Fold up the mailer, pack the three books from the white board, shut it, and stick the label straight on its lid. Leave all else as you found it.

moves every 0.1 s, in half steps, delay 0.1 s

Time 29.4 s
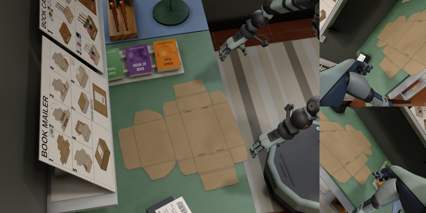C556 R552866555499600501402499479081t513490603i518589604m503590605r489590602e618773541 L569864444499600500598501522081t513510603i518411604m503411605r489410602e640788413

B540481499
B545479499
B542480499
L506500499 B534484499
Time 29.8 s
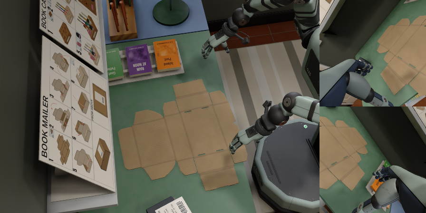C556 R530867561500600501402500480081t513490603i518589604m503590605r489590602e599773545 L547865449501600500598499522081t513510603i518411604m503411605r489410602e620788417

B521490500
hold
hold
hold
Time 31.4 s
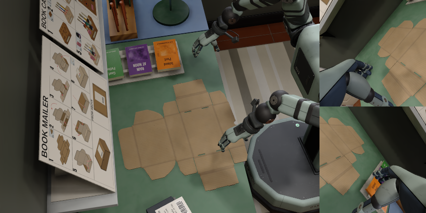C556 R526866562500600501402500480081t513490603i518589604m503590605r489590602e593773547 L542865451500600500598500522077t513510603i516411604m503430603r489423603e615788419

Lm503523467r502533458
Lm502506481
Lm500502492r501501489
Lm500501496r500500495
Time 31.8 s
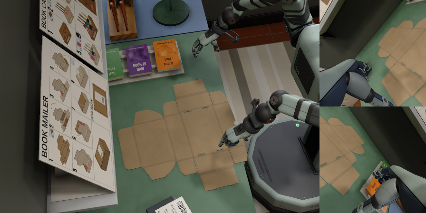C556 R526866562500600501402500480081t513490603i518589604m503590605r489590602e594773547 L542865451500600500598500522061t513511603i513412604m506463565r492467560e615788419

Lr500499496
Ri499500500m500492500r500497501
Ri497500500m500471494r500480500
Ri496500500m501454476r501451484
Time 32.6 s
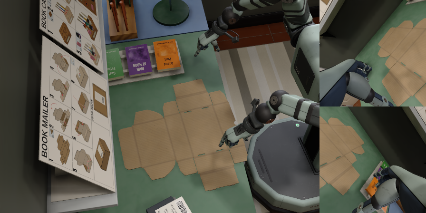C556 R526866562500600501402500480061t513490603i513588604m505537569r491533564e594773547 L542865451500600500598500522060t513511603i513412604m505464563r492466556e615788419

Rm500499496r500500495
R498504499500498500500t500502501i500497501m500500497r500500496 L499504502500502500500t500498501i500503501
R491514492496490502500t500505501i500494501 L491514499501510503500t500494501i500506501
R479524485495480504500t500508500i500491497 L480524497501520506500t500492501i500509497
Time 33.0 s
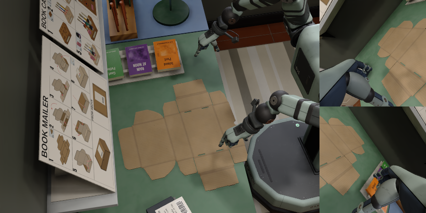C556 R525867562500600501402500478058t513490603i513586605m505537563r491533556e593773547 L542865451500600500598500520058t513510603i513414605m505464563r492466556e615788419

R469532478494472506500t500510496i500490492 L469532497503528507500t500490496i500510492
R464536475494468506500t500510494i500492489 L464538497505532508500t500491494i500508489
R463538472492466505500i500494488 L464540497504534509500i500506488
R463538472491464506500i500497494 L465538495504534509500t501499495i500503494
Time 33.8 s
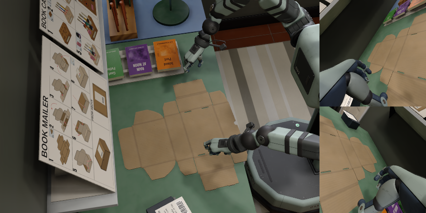C556 R509882550494599488425488435034t513506597i513568591m505537563r491533555e566786565 L526881449491599508595511472034t513494597i513432591m505464563r492466556e609807406

R462538474493466507500t500504494 L464538494504534509500t500497494
R464538475492466505500t500504496 L465540495504534509500t500496497
R464538475492466505500t500502500i500497500m500500499 L465540495504534509500t499498500i500502499m500500499
R462536474493468507500t500498501i500500501 L465538495505532508500t499501501i500500501
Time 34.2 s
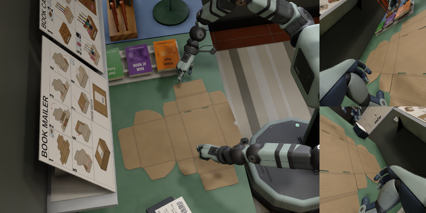C556 R500890544495598482445482419029t513510591i513567591m505537562r491533555e555799571 L518889448487598514584518449029t513490591i513433591m505464563r492466556e603815406

R462536474493468507500t500501499i500501500 L464538494505534508500t500501500i500501500
R462536474491466506500 L464538494504534509500t500496499i500503500m500500499r500500499
R462538474491466506500m500500501 L464540494504534509500t501492498i501507498m500500497r500500497
R462536474491468506500 L465540495504532509500t501499499i500498500m500500501r500501500
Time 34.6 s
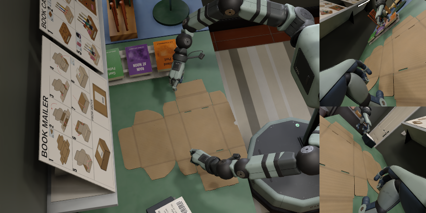C556 R491898538496597476468476409029t513511590i513568591m505537562r491533555e547817575 L509898446486597520568524430025t513487591i513436591m505464561r492466555e594825410

R465532476494470506500 L467536496505530508500r500500501
R469530478494472506500 L472532497503528507500t500503500
R475524480494476506500e498630522 L476526497503522507500
R477520491497484505500e509618512 L482522498501518506500
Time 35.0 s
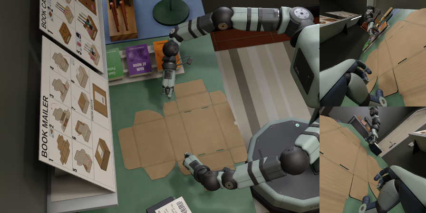C556 R485905532499596471489471405029t513511590i513568591m505537563r491533555e544843580 L503904446486596526551529419028t513489591i513432591m505464563r492466556e585837416

R479512499497490505500e511594493 L487518499502514504500
R491510504498494503500e510560487 L492512498501510503500
hold
hold
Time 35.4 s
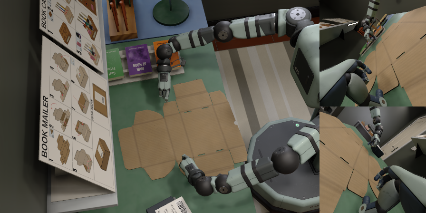C556 R481907531499595469495469405029t513511590i513568591m505537563r491533555e546857579 L500907445486595527544531415028t513489591i513432591m505464563r492466556e582843420

hold
hold
hold
R506500499
R507500497 L503502502
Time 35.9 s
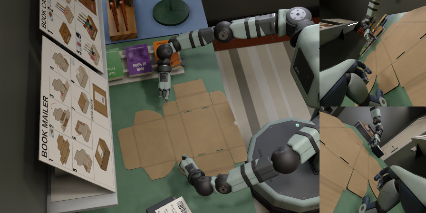C556 R482907531498595469496469405029t513511590i513568591m505537563r491533555e546857579 L500907446486595527544531415028t513489591i513432591m505464563r492466556e582843420

hold
hold
R507520493506500499500 L504520505495500497500
R512540484510500499500 L505540508490500494500
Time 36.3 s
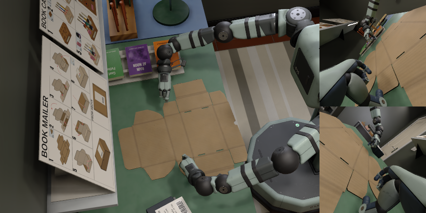C556 R482907531498595469496469405029t513511590i513568591m505537563r491533555e546857578 L500907446486595527544531415028t513489591i513432591m505464563r492466556e582843420

R510544483510500499500 L504546509491500495500
R507536488507500500500 L502536508
R507522488 L501522510497500501500
R509510485 L499510516
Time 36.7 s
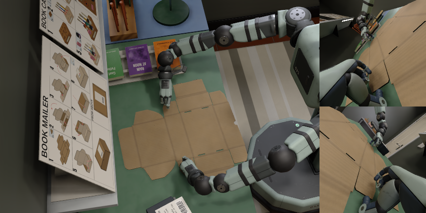C556 R483915528499597476495476403028t513511590i513568591m505537563r491533555e546860575 L500915447489597522545525414028t513489590i513432591m505464563r492466556e579846423

R509508482 L499510521
R506506483 L497508520501500498500
Rt501500500
R506508487
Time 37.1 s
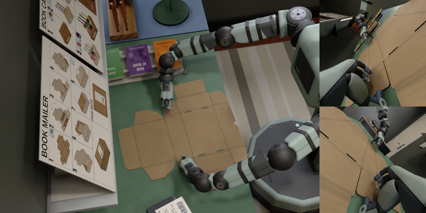C556 R484915526499597477495477403030t512510591i513568591m505537563r491533555e546860573 L500915449489597521545524414030t512490591i513432591m505464563r492466556e579845424

hold
Rt502503500
R505508491496500500500 L502510513504500500500t501497499
R506504494483500501500t502504499 L503506511516500508500
R508502495469500500500 L503500511528502515500t502496499
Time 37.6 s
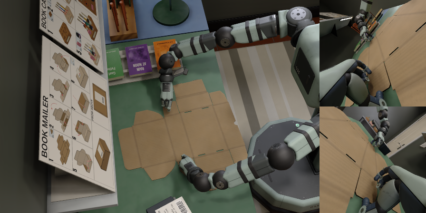C556 R484915525498597475495475403031t512508591i513568591m505537563r491533555e546860574 L500915449488597522545525414031t512491591i513432591m505464563r492466556e580847423

R507498497462500500500t502505499 L504498509534502517500
R506496494460498501500 L503496511534502517500t502495499
R507490493467498501500t503505499 L503490514528500515500
R507484488477500500500 L502482515521500511500
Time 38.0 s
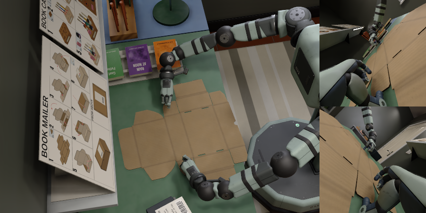C556 R484913526498588452496452412031t512509591i513568591m505537563r491533555e548865579 L500913449478588542541547422031t512491591i513432591m505464563r492466556e583856420

R509474482481500500500t503506498 L500472523518502509500t503494498
R511466471486500501500 L497464531515502507500
R513466456500498500500t503506498e491478480 L495466546502502501500
R518476441513498498500t502506498 L491476560488502493500t503494498
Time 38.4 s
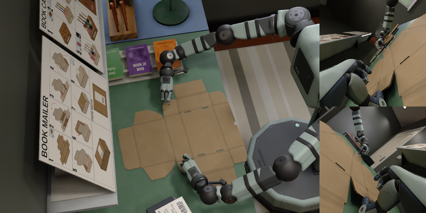C556 R484907525497583445496444417030t513510591i513568591m505537563r491533555e548864581 L500907449474583549539556427029t512490591i513432591m505464563r492466556e585856419

R521492428518498497500t502504499 L489494564484500488500t503496499
R518510433518502494500e482432461 L488512558485496486500t503500500
R513520445518504494500t502496502 L490520548485494486500t503504502
R509522454518512494500t501491503 L491524546485488486500t503508503
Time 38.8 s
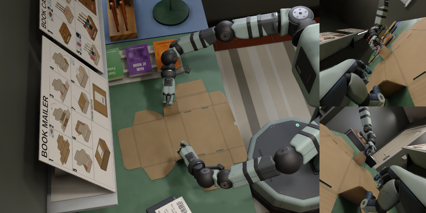C556 R487901514497591458495458410020t515520588i513568591m505537563r491533555e544848572 L498899459478590538543544421018t514479587i513432591m505464563r492466556e581841421

R501500456515524498500t500493502 L491526546485478486500t501512504
R505498458513532498500t499495501 L486508545488470493500t500509502e494468510
R510504457509534501500t498496501 L490504543492464498500t499505501e496478507
R509516459504536500500e516448456 L489514540496464500500
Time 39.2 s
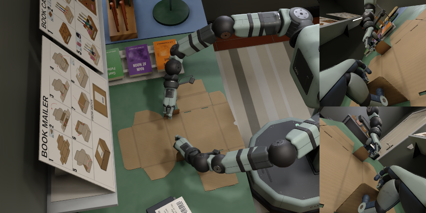C556 R486903506493595468477468408029t514511591i513568591m505537563r491533555e545828560 L494903468481595525560532426030t515490591i513432591m505464563r492466556e579835423

R506528464503536499500 L488524535498464499500t499501500
R502538471501536498500 L488536528500462500500
R500544477500536500500t500501500 L489544521500462500500t499499499
R502528489500528500500 L495528511500472500500
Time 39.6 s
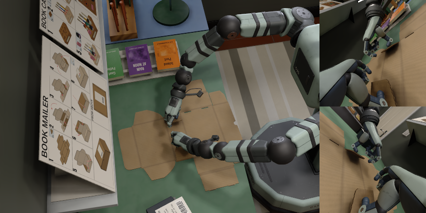C556 R487909499485595473453470417031t513509591i513568591m505537563r491533555e547825552 L492909475475595518578531445031t514492591i513432591m505464563r492466556e577837426

R501492510500512500500t500502499 L504490493t499498499
R498454529499496502500 L512454472499504502500
R501432545499488502500 L520432460499514502500
R502426550500484500500 L523426455500516500500
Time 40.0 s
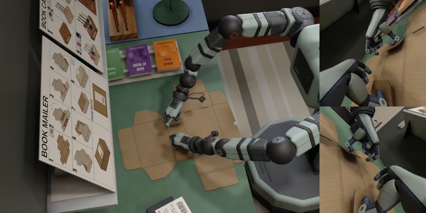C556 R486905502483595474448469420029t513511590i513568591m505537563r491533555e548818555 L493905472474595516581531450029t513489590i513432591m505464563r492466556e581831422

R501434548500484500500 L523434458500514500500
R501454536500488500500 L519456469500512500500
R503480518 L508480486
R501498506
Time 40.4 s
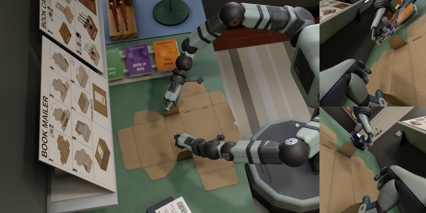C556 R486893510485595473455469416028t513511590i513568591m505537563r491533555e549812560 L496893464475595519576531443029t513489590i513432591m505464563r492466556e586825417

hold
hold
hold
hold
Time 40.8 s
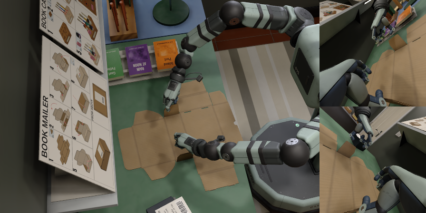C556 R486893511486595473456469416028t513511590i513568591m505537563r491533555e549812561 L496892464476595519575531442029t513489590i513432591m505464563r492466556e586825417

R501502503
hold
hold
hold
Re500498512
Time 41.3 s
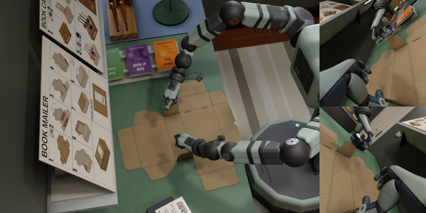C556 R486893511486595473456469416028t513511590i513568591m505537563r491533555e549812561 L496892464476595519575531442029t513489590i513432591m505464563r492466556e586825417

Re496500533
R501500503e497500547
Re496504552 L502500501
R501500503e496508552
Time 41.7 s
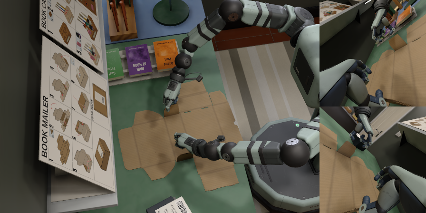C556 R486893511486595473456469416028t513511590i513568591m505537563r491533555e549812567 L496892464476595519575531442029t513489590i513432591m505464563r492466556e586825417

R501500503e497512550
R502500504e497516547
Re499518544
R501498503e498522541
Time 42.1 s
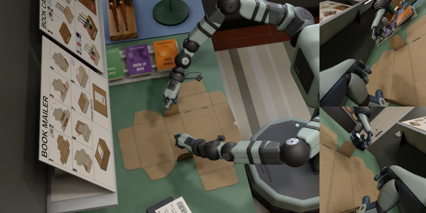C556 R486893511486595472456469416028t513511590i513568591m505537563r491533555e548816580 L496892464476595519575531442029t513489590i513432591m505464563r492466556e586825417

R513498506e502514539 L506502506498504499500t500503502i499497502
R539498512500498500500e511492540 L512502515493512496500t501507506i499493506
R566496519500496500500 L520502524489520491500t500510510i500491510
R586492527502492501500 L526502535486526489500t500510511i500490511
